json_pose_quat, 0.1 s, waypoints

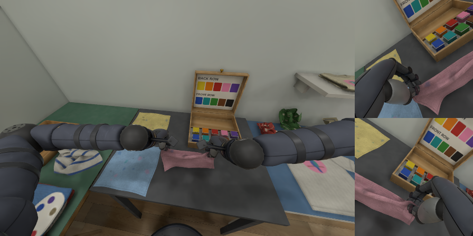R 414 -102 922, 1 16 -99, 100 -3 0, 0, tips 17 45 122, 24 58 125, 8 57 124, -10 43 56, -22 42 51. L 428 84 921, -2 -15 -99, -99 14 0, 0, tips 16 -47 122, 24 -57 125, 6 -56 124, -10 -43 56, -22 -42 51. Base. Head 5 42. Camera 134 8 1370, 74 7 -67, 9 -100 0
{"right": {"position": [0.414, -0.102, 0.922], "rotation": [0.054, -0.716, -0.694, -0.058], "gripper": 0.000, "thumb": [0.017, 0.045, 0.122], "index": [0.024, 0.058, 0.125], "middle": [0.008, 0.057, 0.124], "ring": [-0.010, 0.043, 0.056], "little": [-0.022, 0.042, 0.051]}, "left": {"position": [0.428, 0.084, 0.921], "rotation": [0.058, 0.655, -0.751, 0.051], "gripper": 0.000, "thumb": [0.016, -0.047, 0.122], "index": [0.024, -0.057, 0.125], "middle": [0.006, -0.056, 0.124], "ring": [-0.010, -0.043, 0.056], "little": [-0.022, -0.042, 0.051]}, "base": [0.000, 0.000, 0.000], "head": [0.088, 0.731]}

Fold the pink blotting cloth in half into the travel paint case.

{"right": {"position": [0.445, -0.120, 0.962], "rotation": [0.048, -0.715, -0.694, -0.063], "thumb": [0.020, 0.071, 0.108], "index": [0.020, 0.040, 0.118], "middle": [0.005, 0.044, 0.117]}, "left": {"position": [0.449, 0.066, 0.961], "rotation": [0.053, 0.655, -0.751, 0.059], "gripper": 0.001, "thumb": [0.016, -0.054, 0.118], "index": [0.022, -0.050, 0.123], "middle": [0.006, -0.053, 0.122], "ring": [-0.010, -0.043, 0.055], "little": [-0.021, -0.041, 0.051]}, "base": [0.000, 0.000, 0.001], "head": [0.105, 0.731]}
